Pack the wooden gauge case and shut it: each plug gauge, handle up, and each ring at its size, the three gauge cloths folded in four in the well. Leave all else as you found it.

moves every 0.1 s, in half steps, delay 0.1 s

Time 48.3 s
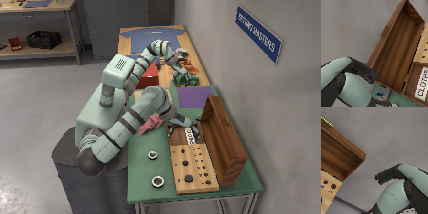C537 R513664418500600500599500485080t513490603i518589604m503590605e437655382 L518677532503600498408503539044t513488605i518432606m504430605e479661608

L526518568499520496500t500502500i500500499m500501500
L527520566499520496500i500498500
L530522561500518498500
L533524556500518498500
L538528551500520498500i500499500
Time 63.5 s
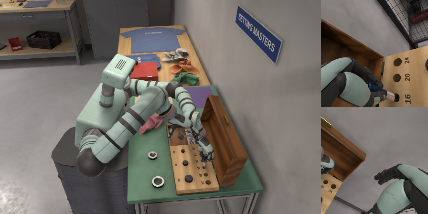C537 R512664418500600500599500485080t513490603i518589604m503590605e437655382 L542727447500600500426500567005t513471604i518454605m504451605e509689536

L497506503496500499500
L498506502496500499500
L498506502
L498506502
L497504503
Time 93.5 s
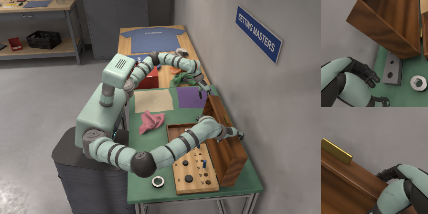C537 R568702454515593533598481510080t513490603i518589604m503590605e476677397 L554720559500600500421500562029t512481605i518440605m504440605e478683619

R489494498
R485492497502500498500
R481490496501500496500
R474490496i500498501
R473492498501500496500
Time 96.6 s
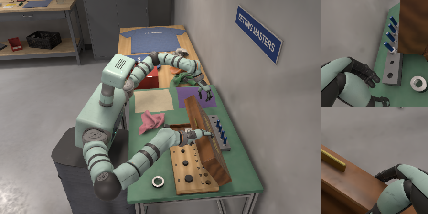C537 R535699450540583539588453509080t513490603i518588605m503590605e448678375 L554720559500600500421500562029t512481605i518440605m504440605e478683619

hold
hold
hold
R496496499
R496494499
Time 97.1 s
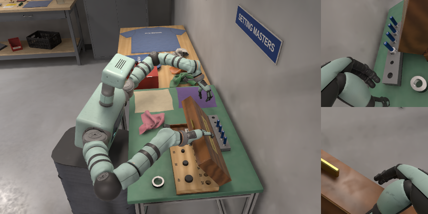C537 R535699450540583539588453509080t513489603i517587605m503590605e448678375 L554720559500600500421500562029t512481605i518440605m504440605e478683619

hold
hold
hold
R489504498502500498500
R481508498503500495500
R475510498503498493500
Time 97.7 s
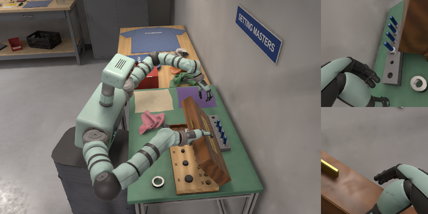C537 R534700450541582540587452509080t513489603i517587605m503590605e446679374 L554720559500600500421500562029t512481605i518440605m504440605e478683619

R473514498504496491500
R475516498504498491500
R475518498505498493500
R477518497505498493500
R479518497505498493500
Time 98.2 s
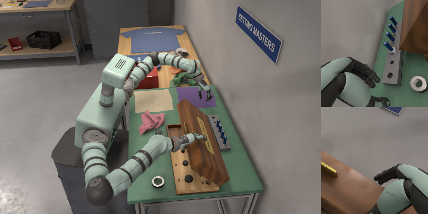C537 R527705450546577544583445509080t513489603i517587605m503590605e439682371 L554720559500600500421500562029t512481605i518440605m504440605e478683619

R481518498505498493500
R482518500503498493500t500502501
R485514499503498495500e494528493
R489508498503498495500e496540491
R491506498t500504501e498534492
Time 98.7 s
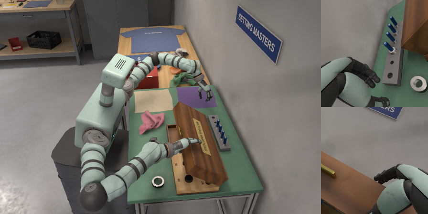C537 R523709449550572547579440508080t513488603i517587605m503590605e436689369 L554720559500600500421500562029t512481605i518440605m504440605e478683618

R496504499e501526496 Le504504499
R498500500500500498500
Rt499505502
hold
hold
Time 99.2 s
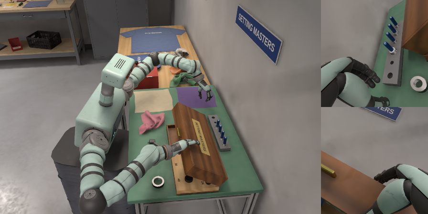C537 R522710449551572548578438508080t513489603i517587605m503590605e435692368 L554720559500600500421500562029t512481605i518440605m504440605e478684619

L506498490500498500500
L514500478500496500500
Rt498504501 L522502468500496500500
L528502461500494498500
L533502456500494498500
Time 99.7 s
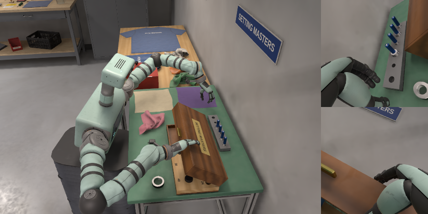C537 R522710449551572548578438508080t513489603i517587605m503590605e435692368 L557721555499600500420499560029t512481605i518440605m504440605e482685616

L536502451500494500500e546502457
L535502447500492500500e545500453
L531502446500492498500
L522500442500494498500
L513502440500496498500
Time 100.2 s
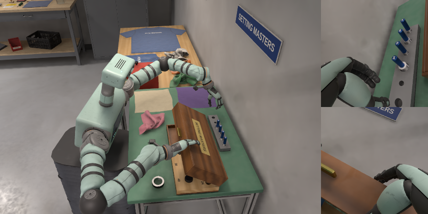C537 R522711449551572548578439508080t513490603i517588605m503590605e435692368 L567723539499600500416499554029t512481605i518440605m504440605e496686602

L509504439500496498500
L506504437
Rt499503501 L504502436500496498500
L504504438
Rt499503501 L504506444500498500500
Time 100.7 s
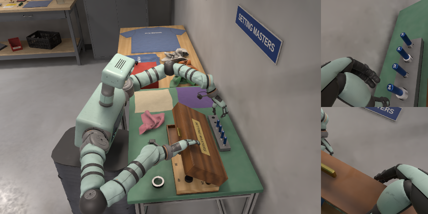C537 R522711449551572548578438508080t513490603i517588605m503590605e435692368 L570724521500600500414500551029t512481605i518440605m504440605e504687589

L503506450500498500500
L502508465500498498500
L499512480
Rt498503501 L497516488
L499518494
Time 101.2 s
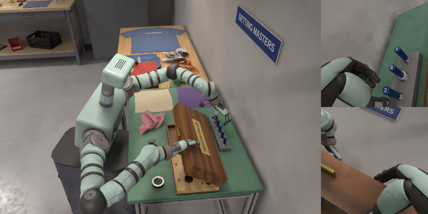C537 R522711449551571548578438508080t513489603i517588605m503590605e435692368 L571728511500600500413500550029t512481605i518440605m504440605e507688582

L500520498
L498520500
L498520502
L498522502
L498522500
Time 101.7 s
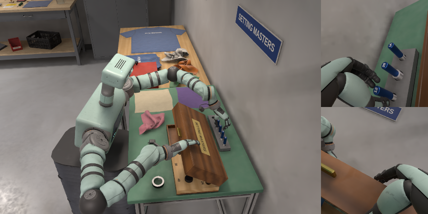C537 R522710449551571548578438508080t513489603i517588605m503590605e435692368 L572733510500600500413500550029t512481605i518440605m504440605e507691582

L498518500
L497510503
hold
hold
hold
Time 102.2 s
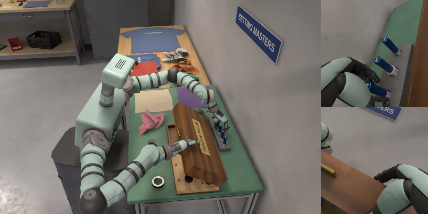C537 R522710449551571548578438508080t513489603i517588605m503590605e435692368 L571738510500600500413500550029t512481605i518440605m504440605e508693583

hold
hold
L500498502
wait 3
Lt500494500i500505500m500505500
L498496502
Lt500494500
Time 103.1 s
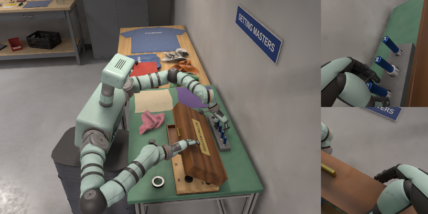C537 R522710449551571548578438508080t513489603i517588605m503590605e435692368 L572738510500600500413500550024t512479605i518442605m504442605e508693583

Lt500495500i500505500m500505500
Lt500495500i500505500m500505500
Lt500495500i500505500m500505500
Lt500494500i500505500m500505500
Lt500499500i500501500m500505500
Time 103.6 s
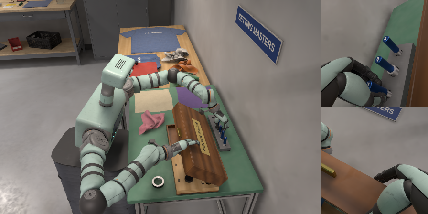C537 R522710449551571548578438508080t513489603i517588605m503590605e435692368 L572738511500600500413500550011t512472605i518448606m504449605e508693583

Lt500500499m500505500
Lt501493498i499505499m500501500
Lt501484495i499509497m500502498
Lt502481494i499511496m500502498
Lm500504498
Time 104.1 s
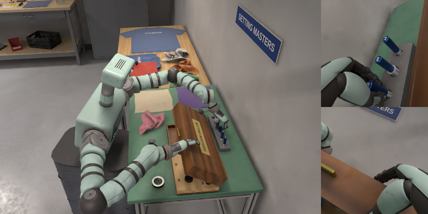C537 R522711449551571548578438508080t513489603i517588605m503590605e435692368 L572738511500600500413500550007t512470605i518449606m503452605e508693583

Li499512496m500504498
Lm500505498
hold
Li500513495
Lt502483494
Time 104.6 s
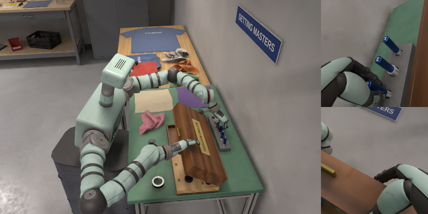C537 R522710449551571548578438508080t513489603i517588605m503590605e435692368 L572738511500600500413500550006t512470605i517449606m503452605e508693583

hold
Rt498502500 L498492500t502482493
L498482500i498513495m501505497
L498474500t502482493
Rt499502500 L496468501t502481493
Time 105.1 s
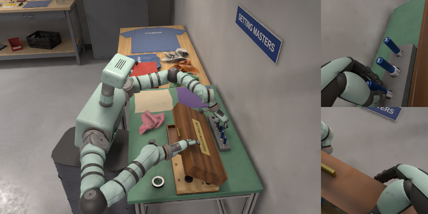C537 R522711449551572548578438508080t512490603i517588605m503590605e435692368 L572736510500600500413500550006t512469605i519450606m503452605e508693583

L497456503i498514495
Rt500502501 L497440505t502481492
L496438511t503480492i499515494
L497444521
Rt501502501 L494458538i499516493m501506497e488480521
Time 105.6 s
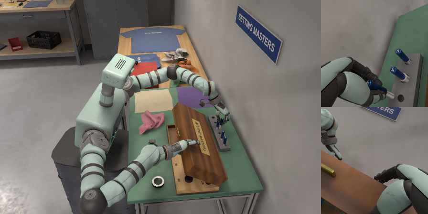C537 R522710449551571548578438508080t512489603i517588605m503590605e435692368 L571724511500600500413500550006t512469605i518449606m503452605e507687583

L494476555e483486535
L492488565
L492494572
L490496574
L486496575
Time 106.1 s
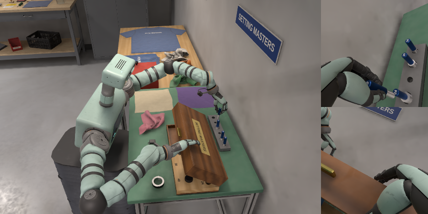C537 R522710449551572548578438508080t512488603i517588605m503590605e435692368 L570718528500600500413500550006t513469605i518449606m504452605e499684597

R498496502t500504501 L484498573500504502500
R500494502 L482498572500506500500
R507488503498500502500e513506501 L477498571500508500500
R511482504497502507500t501503501e519504502 L475496569500508502500
R517478502497502507500 L471496560500508502500
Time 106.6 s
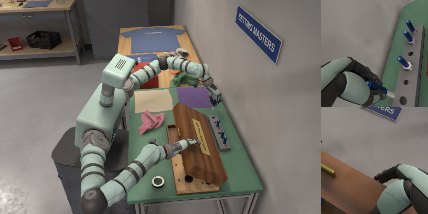C537 R523710449550572547579439509080t512490603i517588605m503590605e436692368 L565718547501600500416501554006t513469605i518449606m504452605e491684608

R521474503496502509500 L464498541500508500500
R526470504494504510500 L456500524
R530468504494504512500t501504501 L453500511500502502500
R533468503494504512500 L451498503500502502500
R534470505494504512500 L451498501500504502500
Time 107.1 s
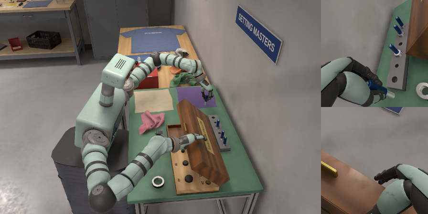C537 R531702450543580542585449509080t513491604i517588605m503590605e446688372 L554718557500600500419500558006t513469605i518449606m504452605e478682618

R536474504494502512500 L449498501
R540480505494502512500 L449498501
R542486505496502511500 L451500499500502500500
R542490505497502513500 L452500497500504500500
R544492504497502513500t499501500 L452498495
